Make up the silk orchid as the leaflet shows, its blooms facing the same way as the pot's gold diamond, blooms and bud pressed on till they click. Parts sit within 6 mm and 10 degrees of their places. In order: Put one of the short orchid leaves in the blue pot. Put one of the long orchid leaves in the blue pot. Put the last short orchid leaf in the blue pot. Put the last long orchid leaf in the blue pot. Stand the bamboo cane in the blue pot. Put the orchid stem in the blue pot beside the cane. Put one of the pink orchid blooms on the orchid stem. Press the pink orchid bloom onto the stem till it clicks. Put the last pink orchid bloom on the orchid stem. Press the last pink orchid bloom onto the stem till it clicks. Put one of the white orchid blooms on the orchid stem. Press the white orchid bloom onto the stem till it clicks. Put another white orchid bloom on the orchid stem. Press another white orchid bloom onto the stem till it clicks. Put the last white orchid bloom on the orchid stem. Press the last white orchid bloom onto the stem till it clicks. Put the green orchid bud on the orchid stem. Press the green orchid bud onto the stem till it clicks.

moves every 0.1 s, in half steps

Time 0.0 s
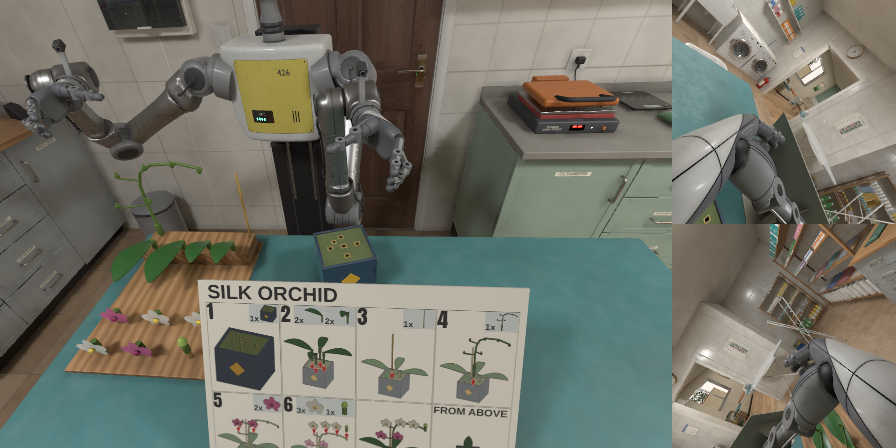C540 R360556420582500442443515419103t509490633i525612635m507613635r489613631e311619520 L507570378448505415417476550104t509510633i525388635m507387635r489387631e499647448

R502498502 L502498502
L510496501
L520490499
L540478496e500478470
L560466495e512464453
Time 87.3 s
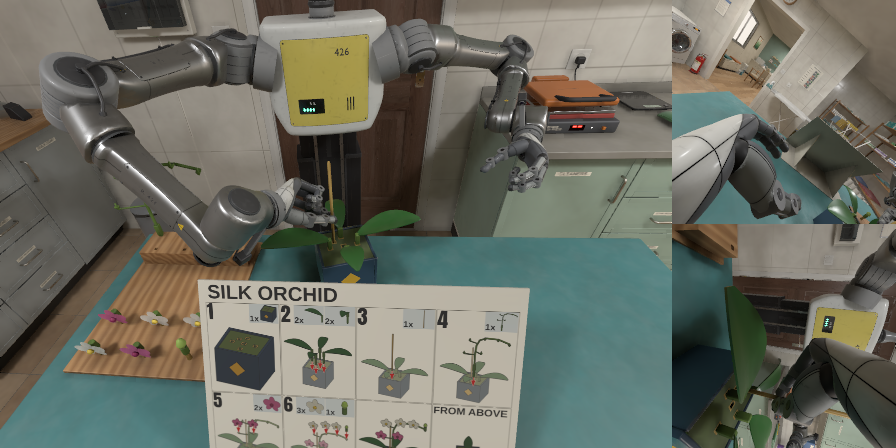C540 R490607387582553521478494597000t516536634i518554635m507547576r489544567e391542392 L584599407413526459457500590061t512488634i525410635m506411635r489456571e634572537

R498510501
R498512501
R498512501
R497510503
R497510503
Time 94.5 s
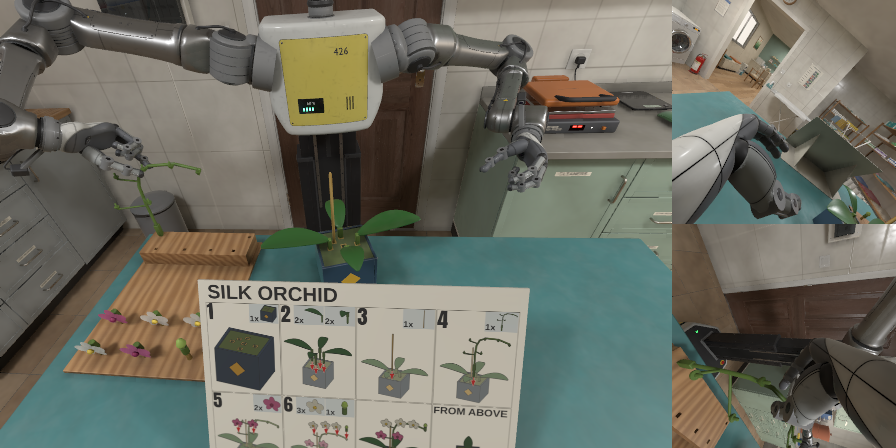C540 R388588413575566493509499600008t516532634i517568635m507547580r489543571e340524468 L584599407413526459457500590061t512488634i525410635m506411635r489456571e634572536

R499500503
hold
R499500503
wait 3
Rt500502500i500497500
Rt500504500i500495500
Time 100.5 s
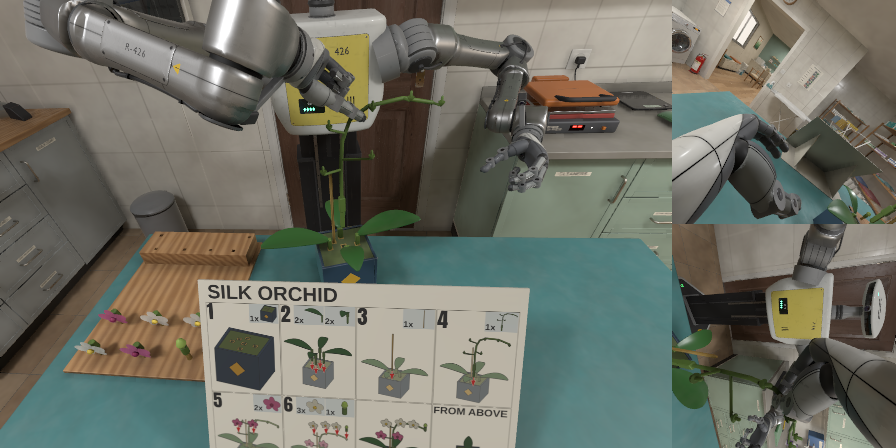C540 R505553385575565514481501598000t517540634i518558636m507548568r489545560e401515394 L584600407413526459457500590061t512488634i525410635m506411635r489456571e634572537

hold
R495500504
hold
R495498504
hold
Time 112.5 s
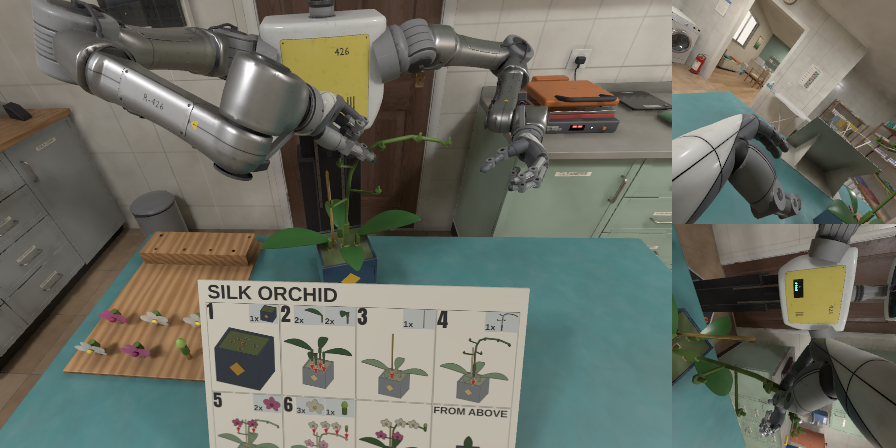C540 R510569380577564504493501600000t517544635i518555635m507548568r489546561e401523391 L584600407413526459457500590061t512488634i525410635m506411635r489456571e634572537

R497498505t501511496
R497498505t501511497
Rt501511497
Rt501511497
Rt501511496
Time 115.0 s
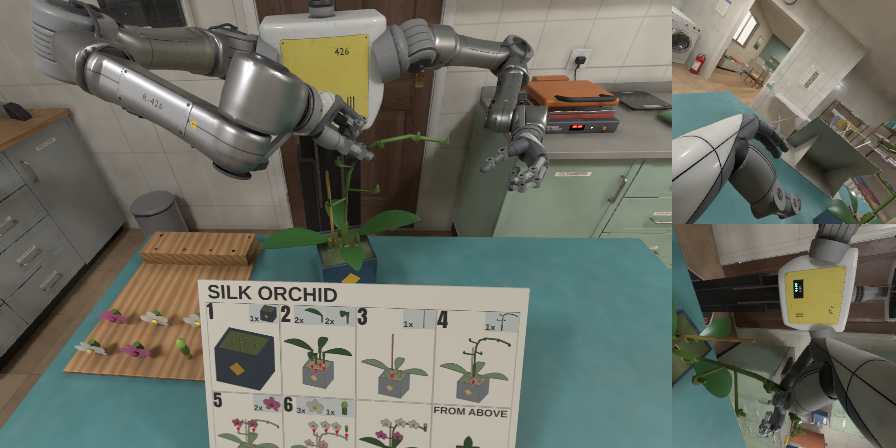C540 R509569380577564504493501600000t517544635i518555635m507548568r489546561e400523391 L584599407413526459457500590061t512488634i525410635m506411635r489456571e634572537

R497500503t501511497
R497500503t501511497
R497502503t501511497
Rt501511496
Rt501511496
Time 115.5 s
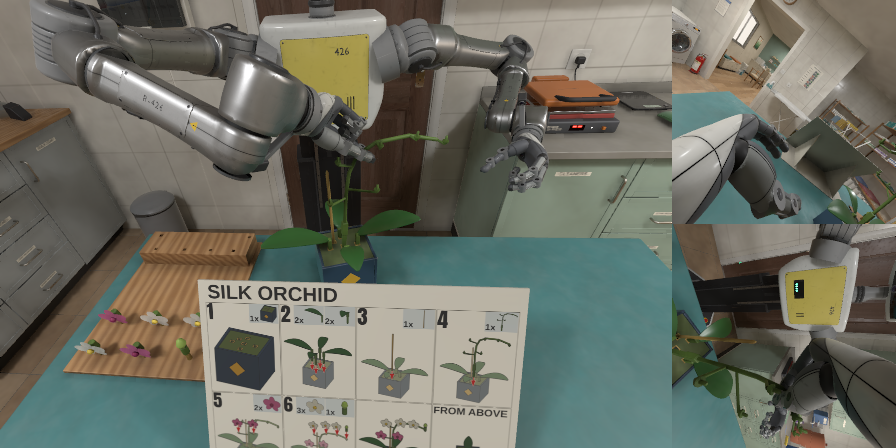C540 R509570380577564504493501600000t517544635i518555635m507548568r489546561e400524391 L584600407413526459457500590061t512488634i525410635m506411635r489456571e634572537

R499500503t501511496
Rt501511496
Rt501511496
Rt501511497
Rt501511497i501491497
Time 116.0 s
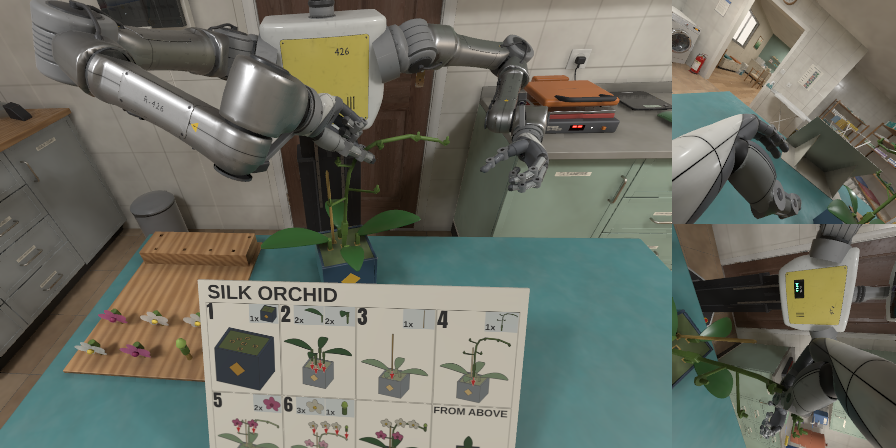C540 R509570380577564504493501600000t517544635i518555635m507548568r489546561e400524391 L584599407413526459457500590061t512488634i525410635m506411635r489456571e634572537

Rt501511497
Rt501510496i502489496
Rt501510496
Rt501511496
Rt501511496
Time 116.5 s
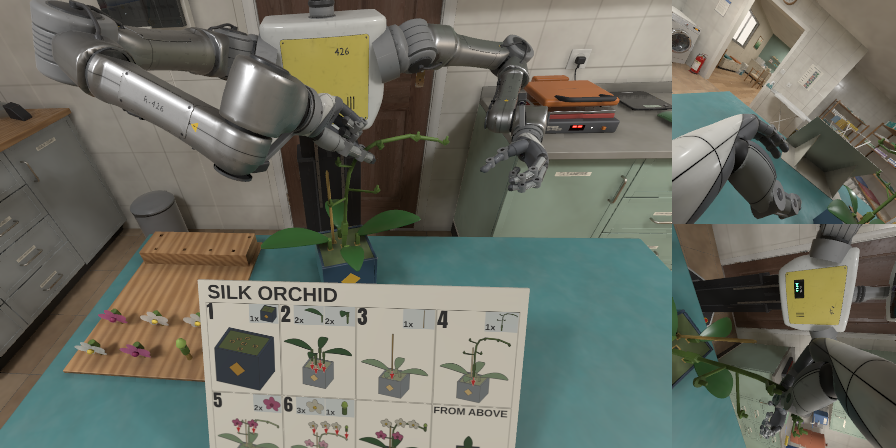C540 R509570380577564504493501600000t517543635i518554635m507548568r489546561e400524391 L584600407413526459457500590061t512488634i525410635m506411635r489456571e634572537

Rt501511497
R497498505t501511497
R498498507t501511497
R497498509t501511496
R497498511t501511496
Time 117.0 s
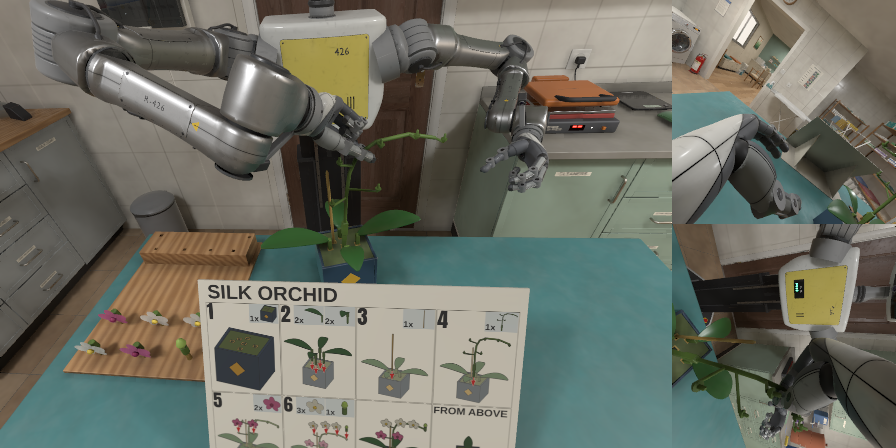C540 R509570381577564504493501600000t517543635i518555635m507548568r489546561e400524392 L584599407413526459457500590061t512488634i525410635m506411635r489456571e634572537

R497498511t501511496
R497498511t501511496
R498498513t501511497
R498498513t501511497
R497498511t501511497
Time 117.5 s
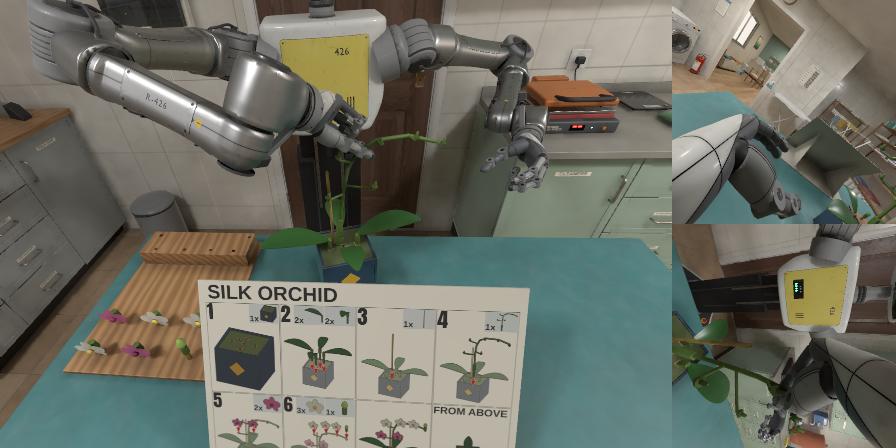C540 R509570384576564504493501600000t517543635i518555635m507548568r489546561e399523392 L584600407413526459457500590061t512488634i525410635m506411635r489456571e634572537

R497496511t501511496
R497498511t501511496e503492501
R497498509t501511496
R496498508t501511496
Rt501511497
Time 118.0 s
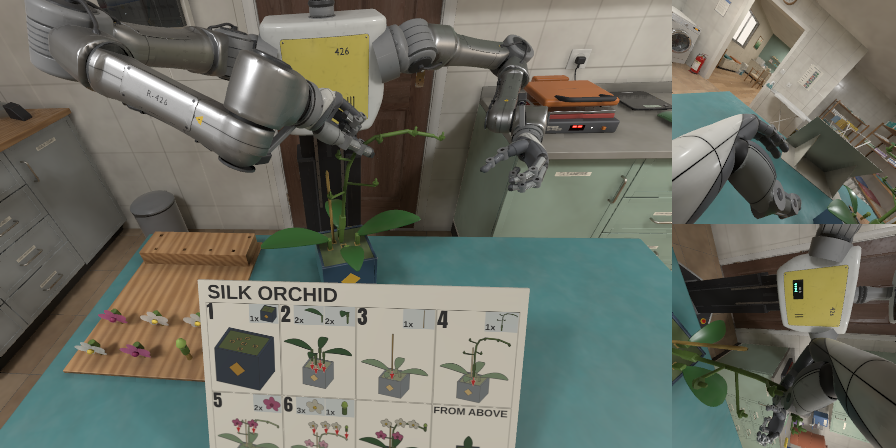C540 R509570386577564504493501600000t517543635i518555635m507548568r489546561e398522393 L584600407413526459457500590061t512488634i525410635m506411635r489456571e634572537

Rt501511497
R499498503t501511497
Rt501511496
Rt501511496
R497498503t501511496
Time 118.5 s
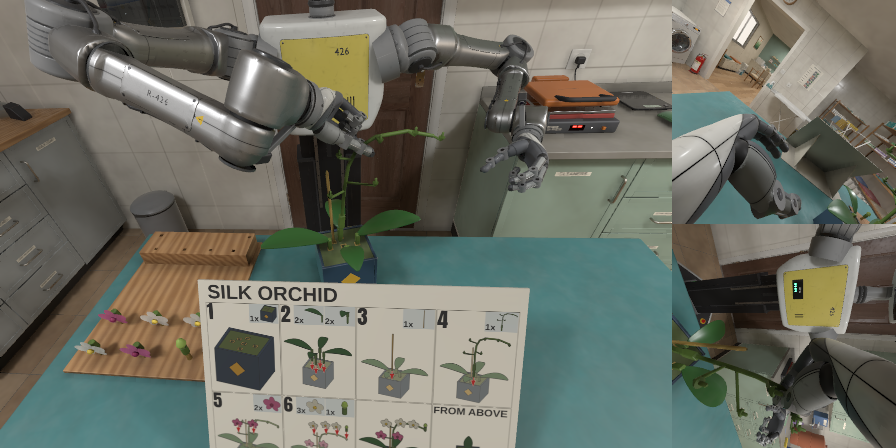C540 R509569386577564504493501600000t517543635i518555635m507548568r489546561e398522393 L584599407413526459457500590061t512488634i525410635m506411635r489456571e634572537

Rt501511496
Rt501511496
R498500501t501511497
Rt501511497
R498500501t501511497
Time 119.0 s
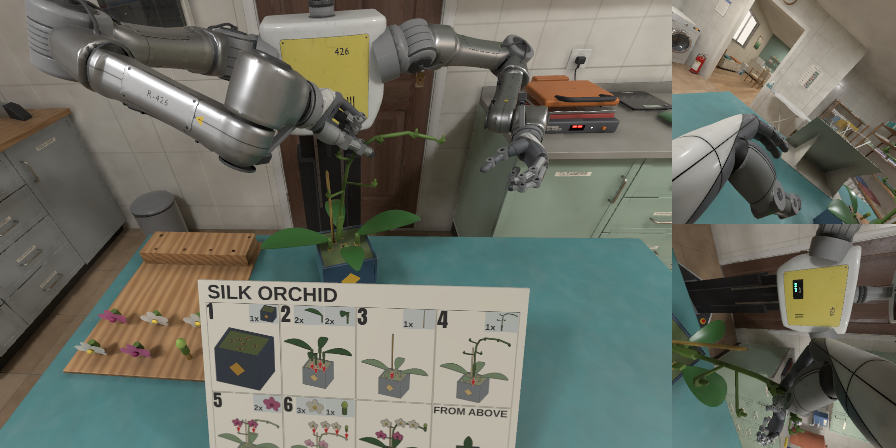C540 R509570386577564504493501600000t517543635i518555635m507548568r489546561e398522392 L584599407413526459457500590061t512488634i525410635m506411635r489456571e634572537

R499500498t501511496
R499500498t501511496
R499500498t501511496
R499502498t501511496
R499502498t501511496
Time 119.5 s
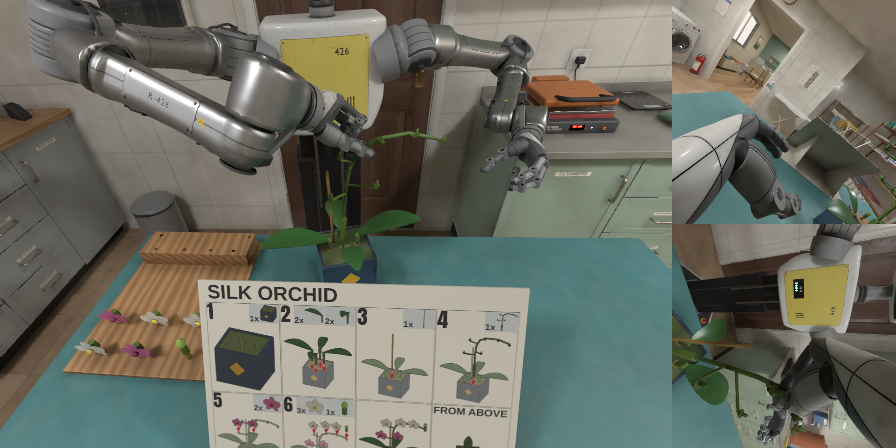C540 R510570385577564504493501600000t517543635i518555635m507548568r489546561e399523392 L584599407413526459457500590061t512488634i525410635m506411635r489456571e634572537

R501500497t501511497
R501500497t501511497i501491497
R502500499t501511497
R502500499t501511496i502489496
R501500497t501511496
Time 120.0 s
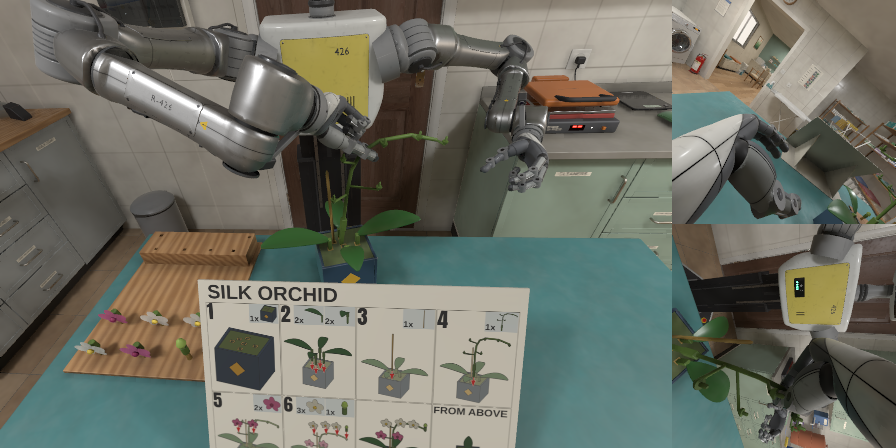C540 R511571384576564505493501600000t517544635i518555636m507548568r489546561e400523391 L584600407413526459457500590061t512488634i525410635m506411635r489456571e634572537

R501498497t501511496
R501498497t501511496
R502498499t501511497
Rt501511497
R501498502t501511497
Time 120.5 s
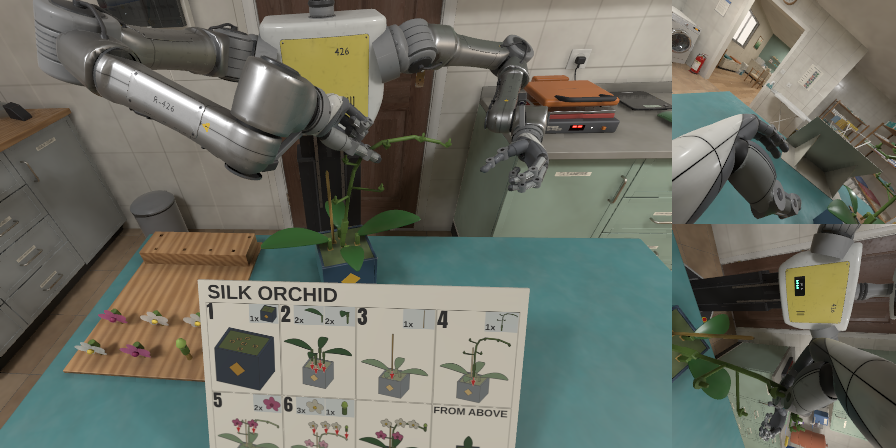C540 R512571383577564504493501600000t517543635i519555636m507548568r489546561e402523391 L584600407413526459457500590061t512488634i525410635m506411635r489456571e634572537

Rt501511496
R498498501t501511496
Rt501511496
Rt501511496
Rt501511497
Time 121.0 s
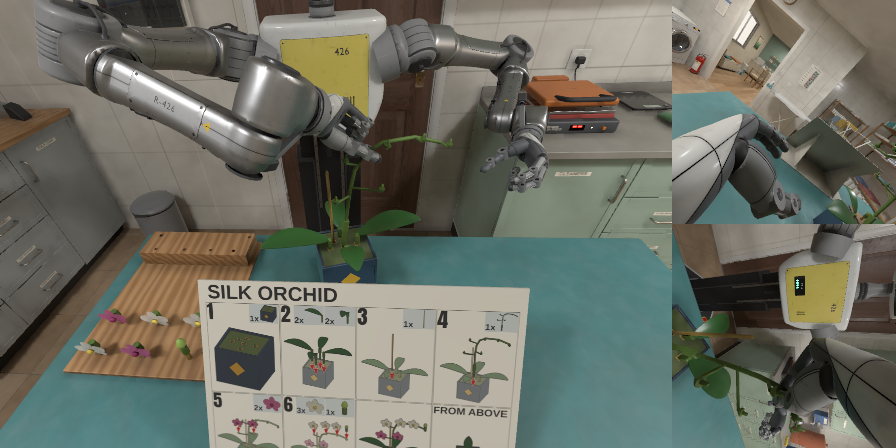C540 R512571382577564504493501600000t517544635i519555636m507548568r489546561e402523391 L584600407413526459457500590061t512488634i525410635m506411635r489456571e634572537

Rt501511497
Rt501511497
R499498503t501511496
Rt501511496
R501498502t501511496
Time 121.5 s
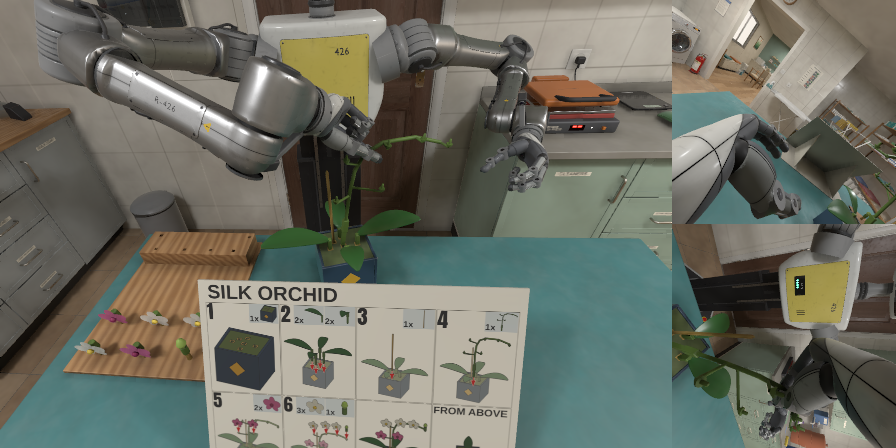C540 R512571383577564504493501600000t517544635i519555636m507548568r489546561e402523391 L584599407413526459457500590061t512488634i525410635m506411635r489456571e634572537

R500498500t501511496
R502498499t501511496
Rt501511497
R501498502t501511497
Rt501511497
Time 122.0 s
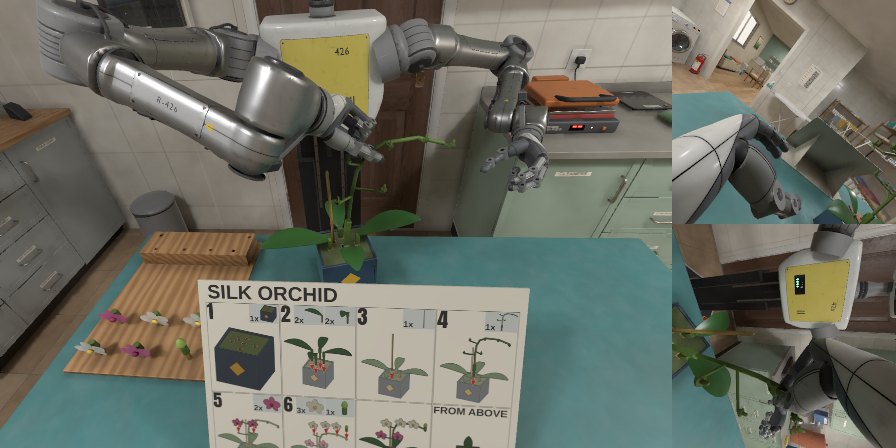C540 R513571382577564504493501600000t517543635i519555636m507548568r489546561e403523390 L584600407413526459457500590061t512488634i525410635m506411635r489456571e634572537

R498498501t501511496
Rt501511496
Rt501511496
Rt501511496
Rt501511497
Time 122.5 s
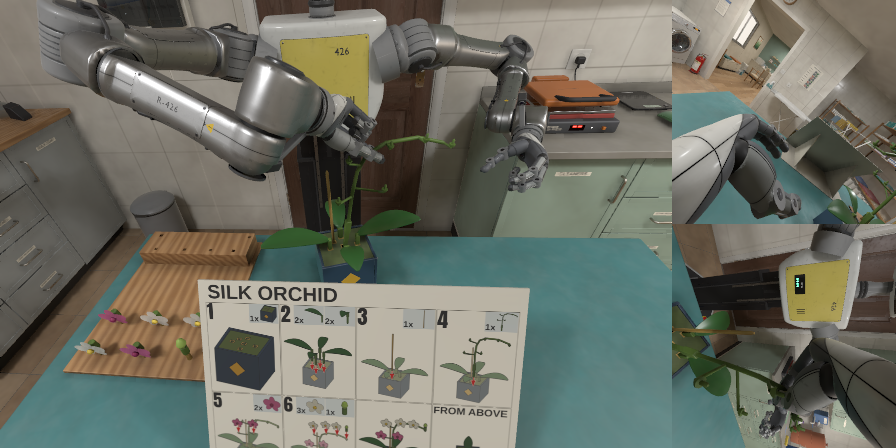C540 R513571382577564504493501600000t517544635i519555636m507548568r489546561e403523390 L584600407413526459457500590061t512488634i525410635m506411635r489456571e634572537

Rt501511497
Rt501511497
R497500503t501511496
Rt501511496
R494500502t501511496
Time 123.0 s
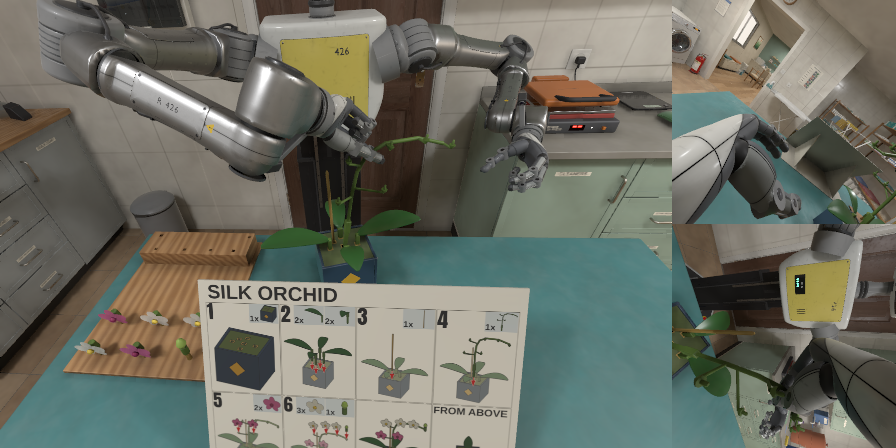C540 R513571382577564504493501600000t517544635i519555636m507548568r489546561e403524390 L584600407413526459457500590061t512488634i525410635m506411635r489456571e634572537

R494502502t501511496
R497504503t501511496
Rt501511497
R499502503t501511497
R496502501t501511497
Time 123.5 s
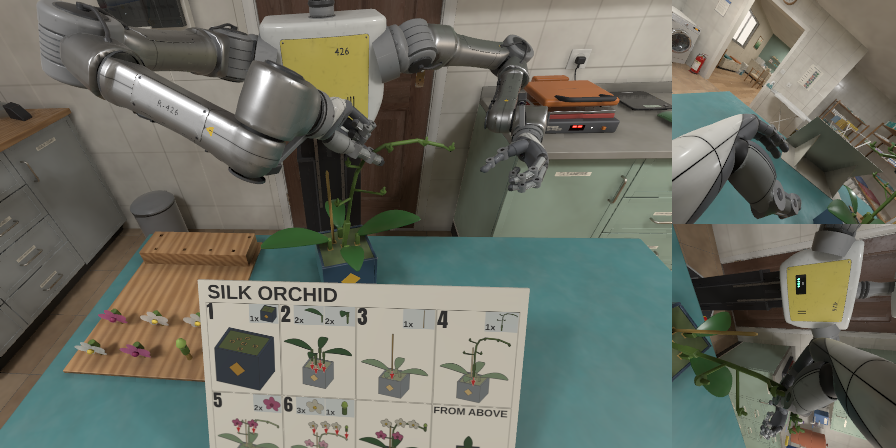C540 R513572382577564504493501600000t517543635i519555636m507548568r489546561e403524390 L584599407413526459457500590061t512488634i525410635m506411635r489456571e634572537

Rt501511496
Rt501511496
Rt501511496
Rt501511496
Rt501511497
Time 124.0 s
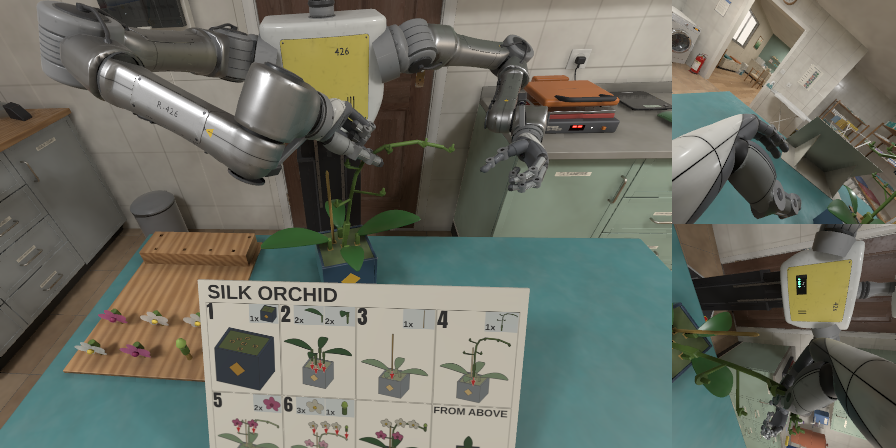C540 R513572382577564504493501600000t517544635i519555636m507548568r489546561e403524390 L584599407413526459457500590061t512488634i525410635m506411635r489456571e634572537

Rt501511497
Rt501511497
R497500503t501511496
R495498504497500499500t501511496
R491498505497500497500t501511496
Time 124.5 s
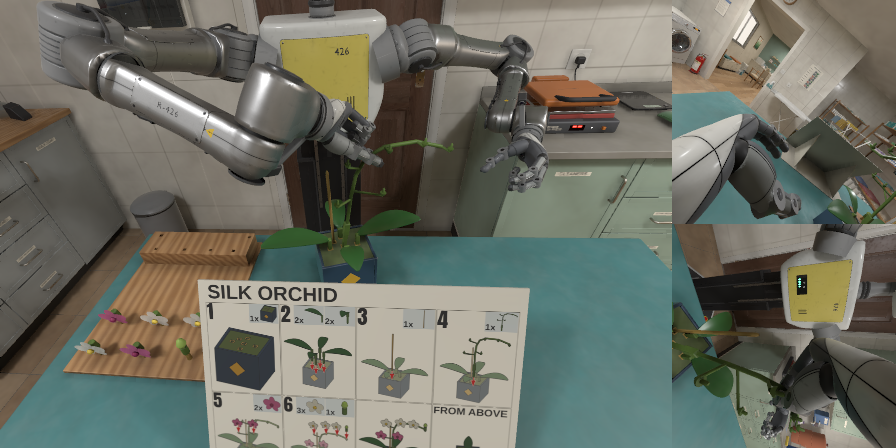C540 R513572382577564504493502600000t517544635i519555636m507548568r489546561e402524390 L584600407413526459457500590061t512488634i525410635m506411635r489456571e634572537

R489496506499502496500t501511496
R487498506499502496500t501511496
R487498506498502494500t501511497
R487498506498502494500t501511497
R487498506498502494500t501511497
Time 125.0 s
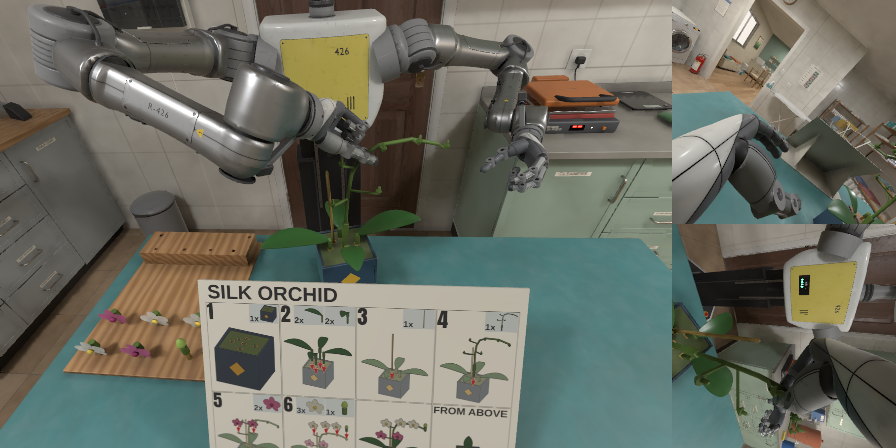C540 R510572383579561502495504600000t517543635i519555636m507548568r489546561e398525392 L584599407413526459457500590061t512488634i525410635m506411635r489456571e634572537

R488498508496502495500t501511496
R487498506496502495500t501511496
R487498506498500494500t501511496
R487500506498500494500t501511496
R489502506498502494500t501511497
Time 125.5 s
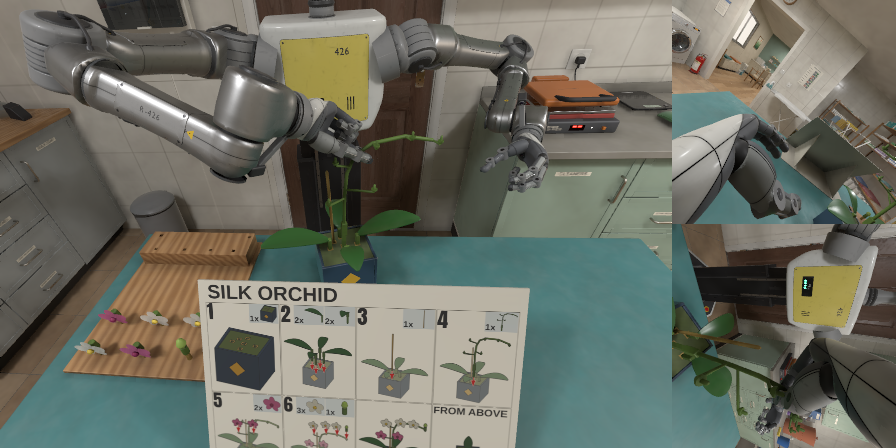C540 R508572384582557499496506600000t517544635i519555636m507548568r489546561e393527393 L584599407413526459457500590061t512488634i525410635m506411635r489456571e634572537

R491504505t501511497
R493506504499500498500t501511497
R495508504t501511496
R497508503t501511496
R499508503t501511496
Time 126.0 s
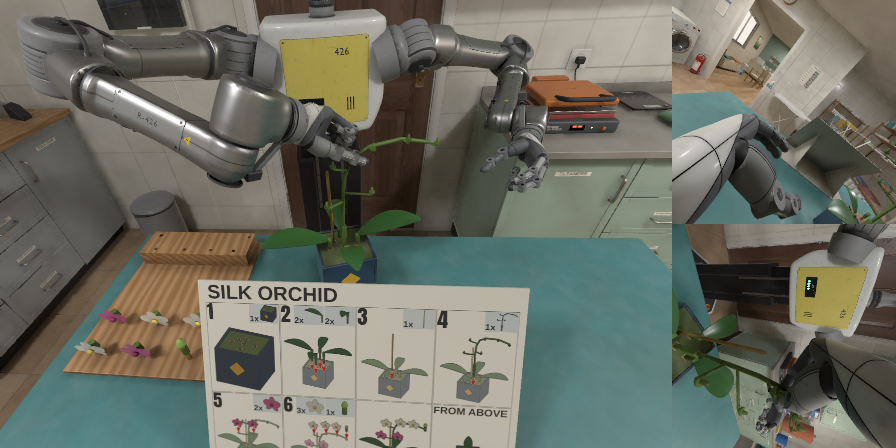C540 R507574384583556498497507600000t517544635i519555636m507548568r489546561e391529394 L584600407413526459457500590061t512488634i525410635m506411635r489456571e634572536

R499508503t501511496
R497510503t501511496
R497510503t501511497
R496510501t501511497
R498508501t501511497
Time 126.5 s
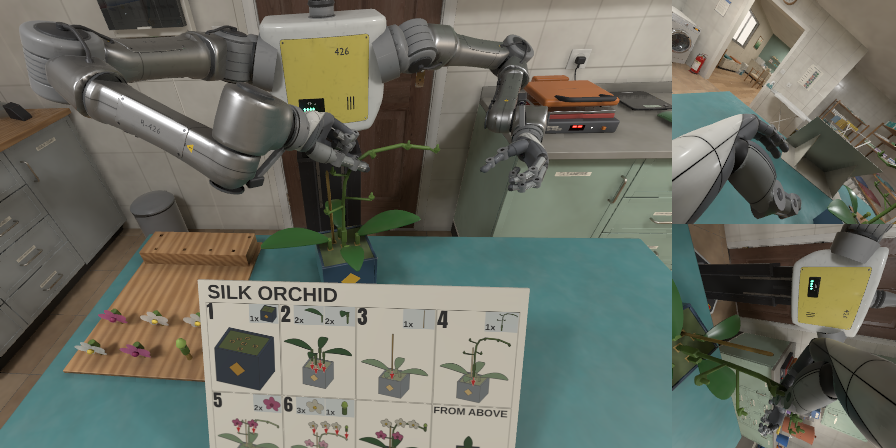C540 R507577384583556499497507600000t517543635i519555636m507548568r489546561e391530393 L584599407413526459457500590061t512488634i525410635m506411635r489456571e634572536

R499508503t501511496
R497508503t501511496
R497508503t501511496
R496508501t501511496
R496506501t501511496
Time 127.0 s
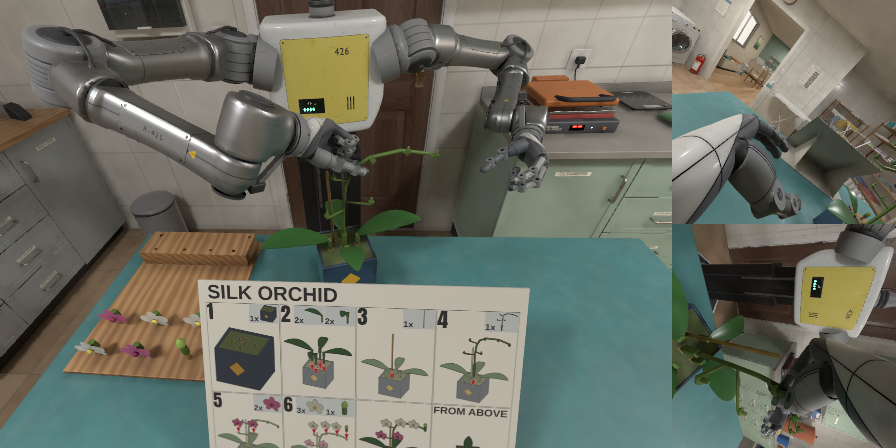C540 R507579384583556499497507600000t517544635i519555636m507548568r489546561e391532393 L584599407413526459457500590061t512488634i525410635m506411635r489456571e634572537

Rt501511497
R499500503t501511497i501491497
Rt501510497i501492497
Rt501506498i500495498m500500502r500500501
Rt501507498i501493498r500499502
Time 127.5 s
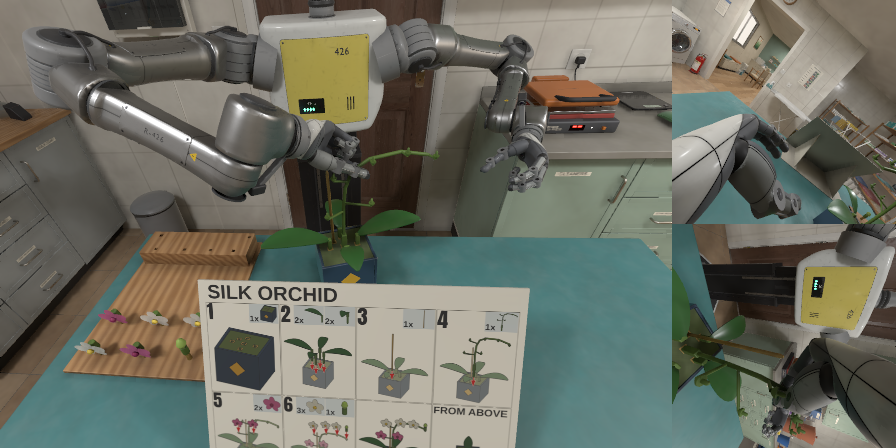C540 R507580384583556499497507600000t517543635i519555635m507548568r489546561e392532393 L584599407413526459457500590061t512488634i525410635m506411635r489456571e634572537

Rt500504499i500498500m500500501r500500501
Rt500502500i500502501m500500499r500500499
Rt500501500
Rt500500499i500502501m500499500r500499500
Rt499497499i499504500m500499505r500498505
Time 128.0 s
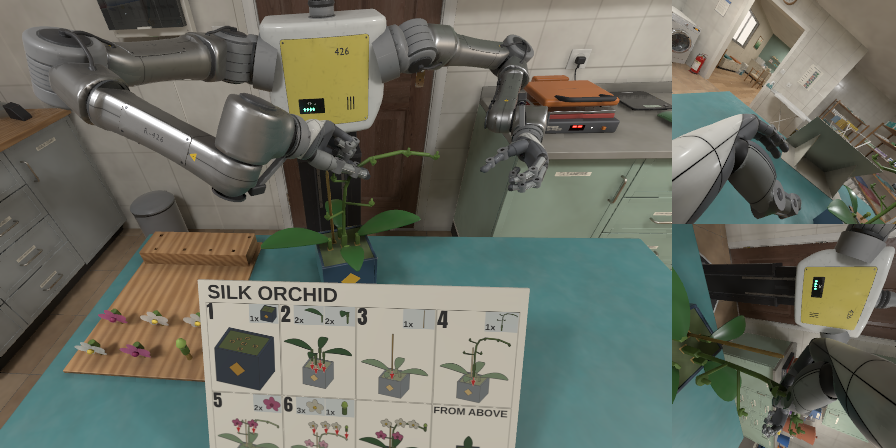C540 R507580384583556499497507600000t517542635i519557636m507548569r489546561e392532393 L584599407413526459457500590061t512488634i525410635m506411635r489456571e634572536

Rt499494499i498507500m500500506r500499506
Rt499492500i498513501m500500507r500499506
Rt498492500i498513500m500500506r500499505
Rt499495500m500500505r500499504
hold
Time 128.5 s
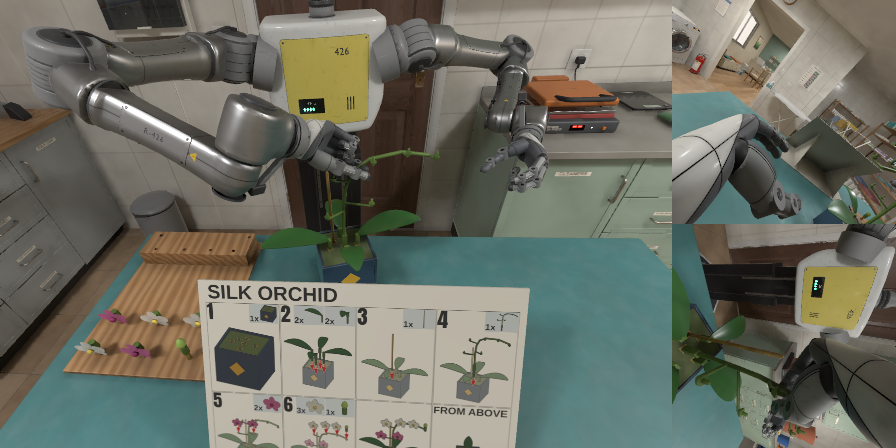C540 R507580384583556499497507600008t516533635i517567637m507547579r489543570e392532393 L584599407413526459457500590061t512488634i525410635m506411635r489456571e634572536

hold
Rr500500501
hold
hold
hold
Ri500499500
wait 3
R495496504
R491486505
R483474507500502500500e488480510
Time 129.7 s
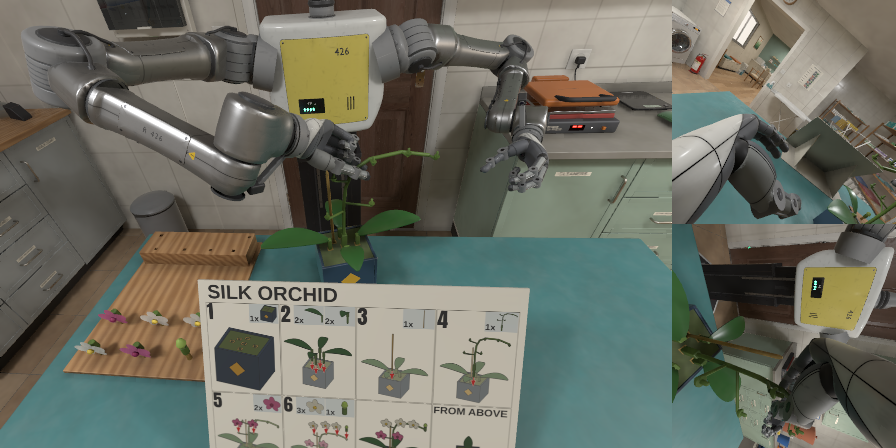C540 R506579384583556498497507600009t515532635i516568636m507548580r489543571e391532393 L584600407413526459457500590061t512488634i525410635m506411635r489456571e634572536

R473458508503508503500
R461448508508514506500
R446448502511520509500
R436458497514522510500
R428472491514526512500
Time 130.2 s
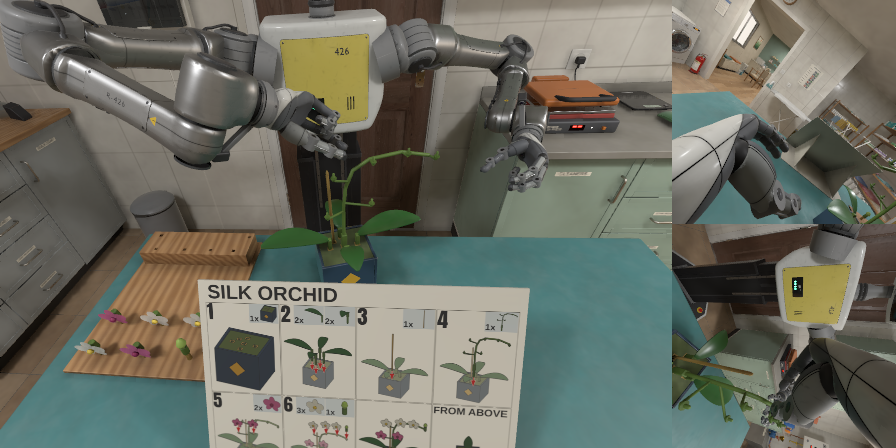C540 R495568385579561491511500599009t515532635i516568636m507548580r489543571e380523402 L584599408413526459457500590061t512488634i525410635m506411635r489456571e634572536

R422486487516528512500
R418500486517528514500e448484548
R414512485517528514500e451486549
R411520484515528514500
R411528484515528514500
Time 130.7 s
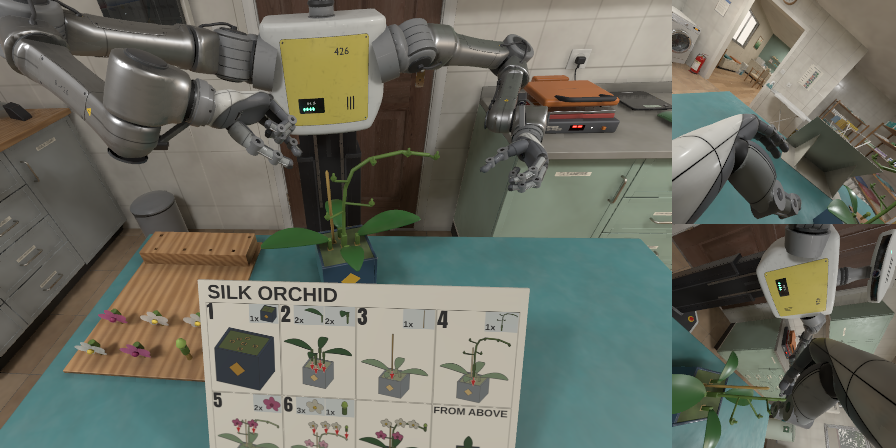C540 R474569380567572482537489592009t515532635i516568636m507548580r489543571e366520415 L584599407413526459457500590061t512488634i525410635m506411635r489456571e634572536

R414532485515528514500
R415538485517528514500
R415542485515526514500
R415544485514526512500
R414548485514526512500e477504533
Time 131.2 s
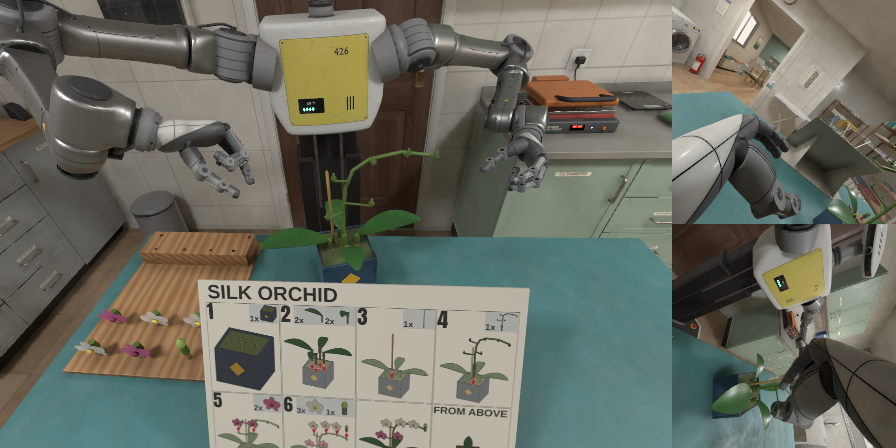C540 R451580375553582478560482578009t515532635i516568636m507548580r489543571e356522426 L584599407413526459457500590061t512488634i525410635m506411635r489456571e634572536

R414550485514526512500
R416550487513526515500
R418552486513526515500
R418554486514526512500
R419556488514526512500
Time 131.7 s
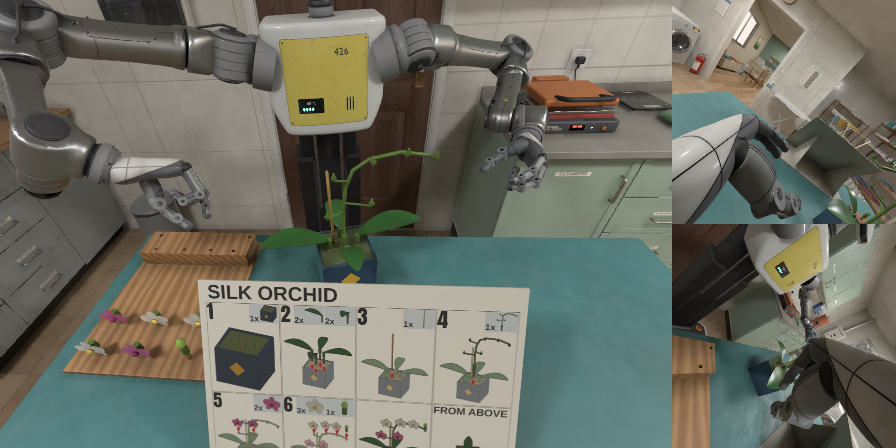C540 R430592371540589478577481561009t515532635i516568636m507548580r489543571e351524433 L584599407413526459457500590061t512488634i525410635m506411635r489456571e634572536

R419558488514526512500
R421556487512526513500
R421558487513528515500e497508503
R421556487513528515500e499506498
R422556487515526514500
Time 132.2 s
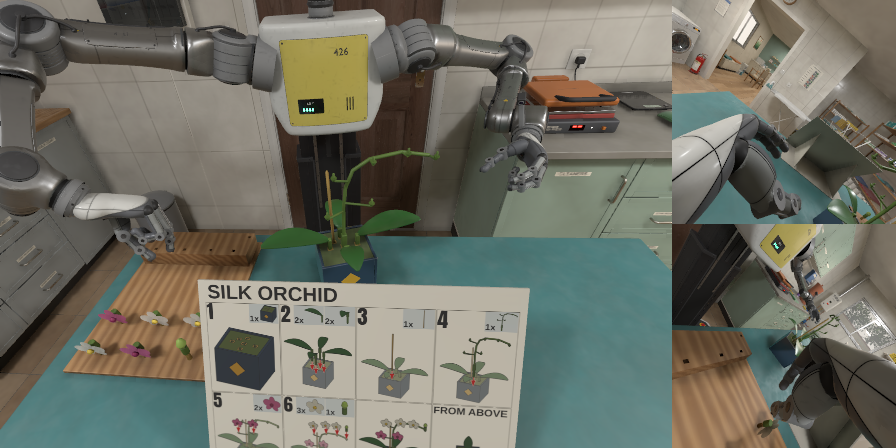C540 R406610367523596483592484536009t515532635i516568636m507548580r489543571e349527436 L584599407413526459457500590061t512488634i525410635m506411635r489456571e634572536

R424558486514526512500
R426558486514528512500
R430556484513530515500
R434552483514530517500
R445546484515528514500e503526484
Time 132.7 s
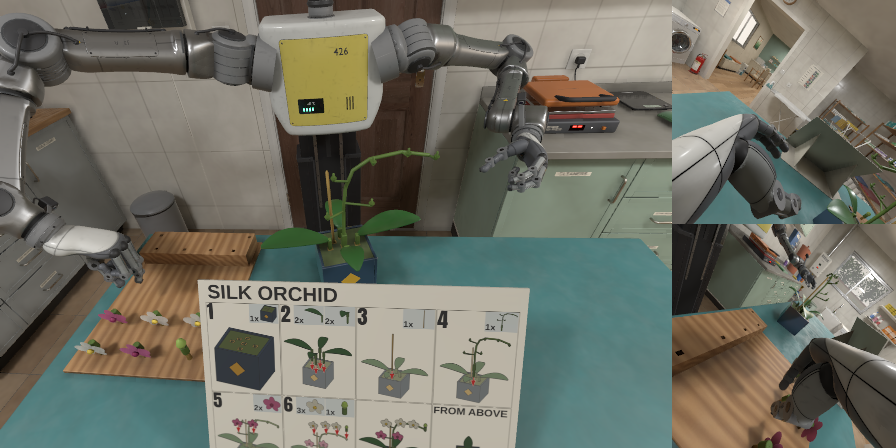C540 R386625363509599492599492510009t515532635i516568636m507548580r489543571e349532433 L584599407413526459457500590061t512488634i525410635m506411635r489456571e634572536

R460536485512524513500
R473528488509520510500
R487514492506514506500
R495506497504508505500
R500500500
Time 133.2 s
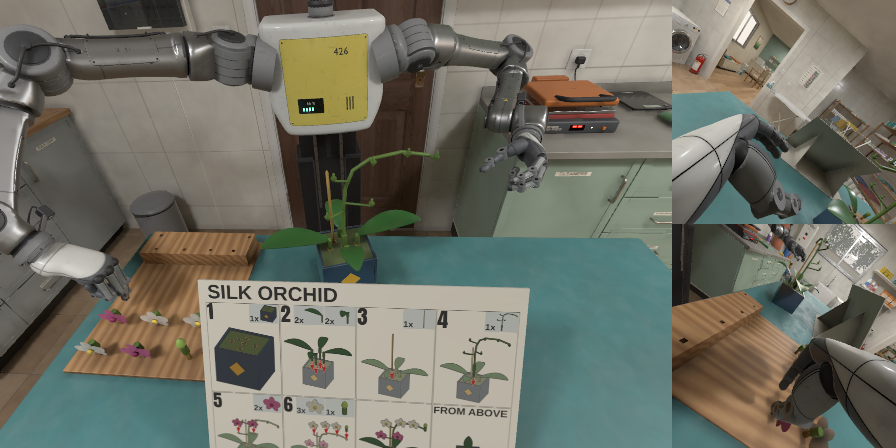C540 R379632360501600501600499493009t515532635i516568636m507548580r489543571e350536430 L584599407413526459457500590061t512488634i525410635m506411635r489456571e634572536

hold
hold
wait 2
R503498501
R504498501
hold
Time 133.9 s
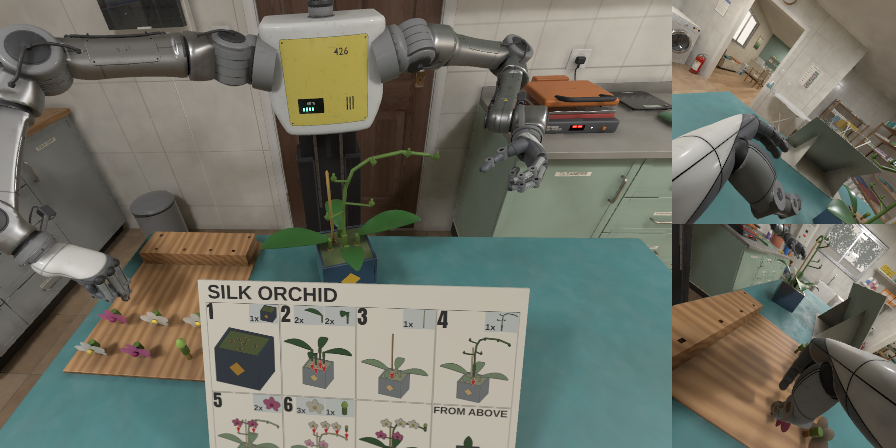C540 R380632360500600500600500493009t515532635i516568636m507548580r489543571e350536430 L584599407413526459457500590061t512488634i525410635m506411635r489456571e634572536

hold
hold
R499504498502502499500
R499510490504502499500
R498518482504502499500
R500522479
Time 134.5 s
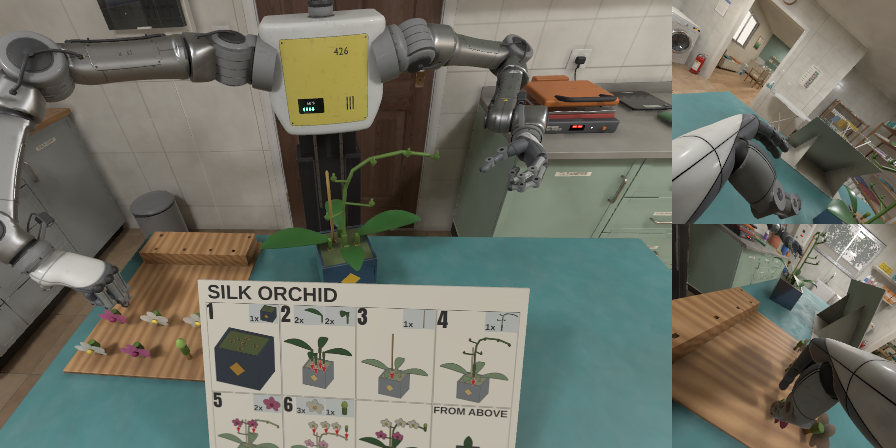C540 R380635357501600503600499492009t515532635i516568636m507548580r489543571e352538426 L584599407413526459457500590061t512488634i525410635m506411635r489456571e634572536

R500518481
R500512487501500502500
R498506494
hold
R501498502
hold
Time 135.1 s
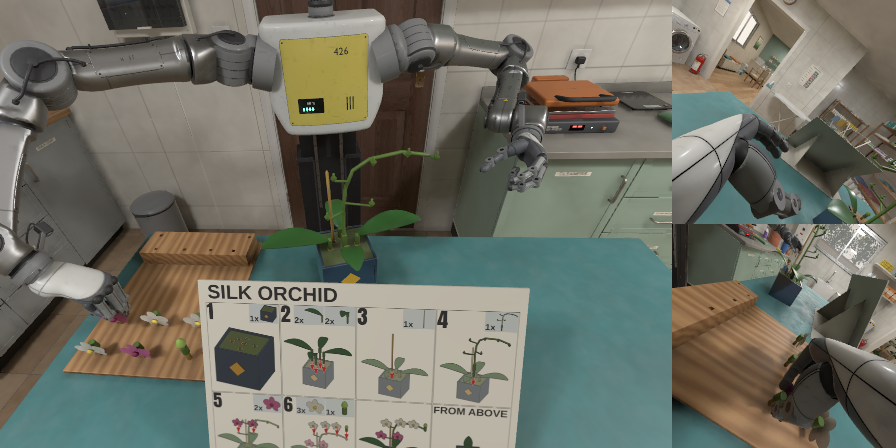C540 R380638355501600503600500492009t515532635i516568636m507548580r489543571e354541423 L584599407413526459457500590061t512488634i525410635m506411635r489456571e634572536

Rt500503500i500497500
Rt501506500i501493500
hold
Ri501493500
Rt500500499i501493499
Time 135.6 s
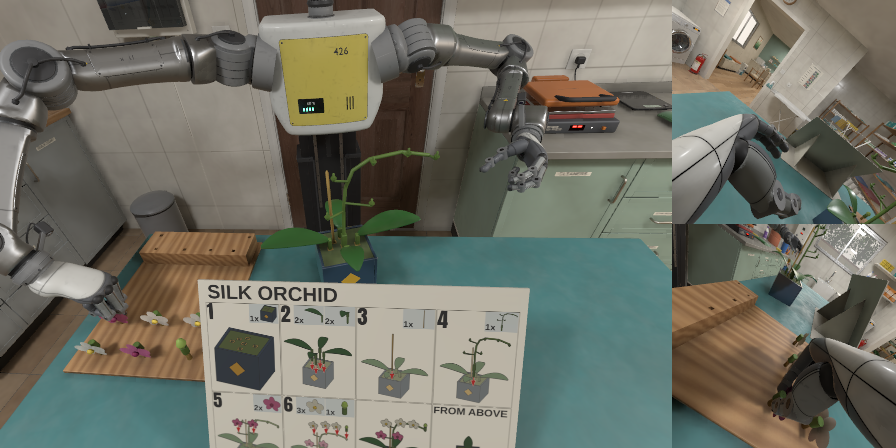C540 R379637355501600503600500492002t516536635i517562637m507548580r489543571e354541423 L584599407413526459457500590061t512488634i525410635m506411635r489456571e634572536

Rt501507498i501493498r500500499
Rt502513496i502490495m500500497r500500497
Rt502518494i502486494
Rt502517495m500500496r500500497
Rt501516495m500500497r500500497
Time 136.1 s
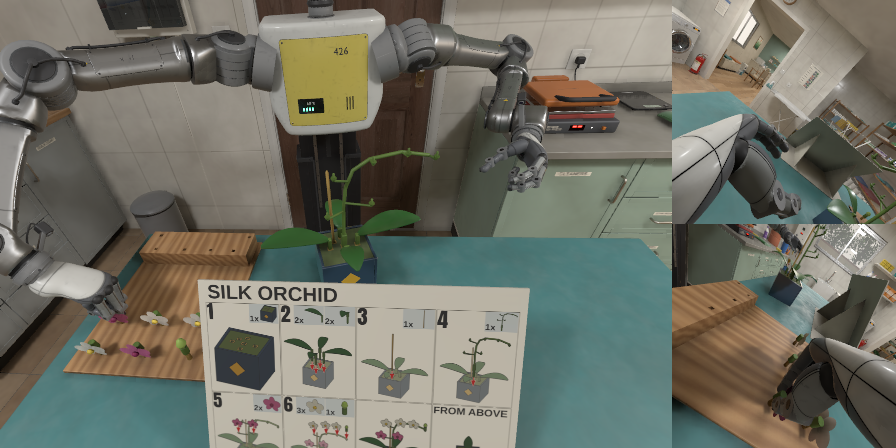C540 R379638355501600503600500492001t516537634i517561635m507548577r489543568e354541423 L584599407413526459457500590061t512488634i525410635m506411635r489456571e634572536

Rt501515496m500500497r500500497
Rt501515495m500500497r500500497
Rt501515495m500500497r500501497
Rt501515495m500500497r500501497
Rt501515495m500500497r500501497
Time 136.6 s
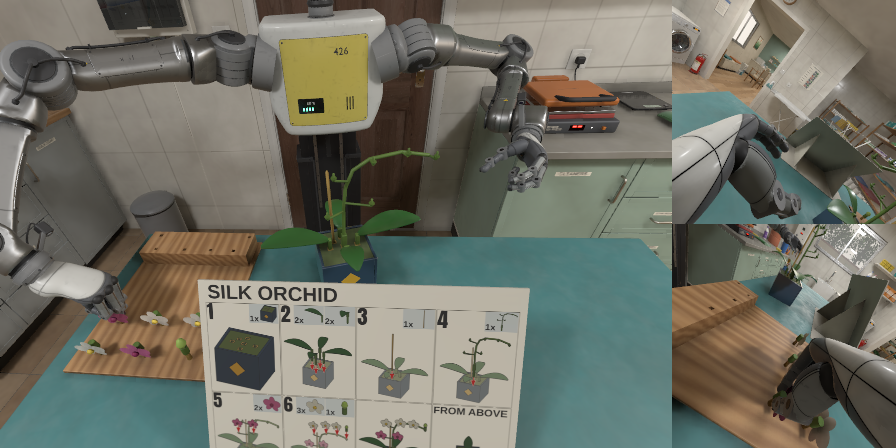C540 R379638355501600503600500492001t516537634i517561636m507548572r489544563e354541423 L584599407413526459457500590061t512488634i525410635m506411635r489456571e634572536

R501496502t501515495m500500497
R501486502t501515495m500500497r500501498
R501474502t501515495m500501497
R503466503t501515495r500502499
R506462505t501515495
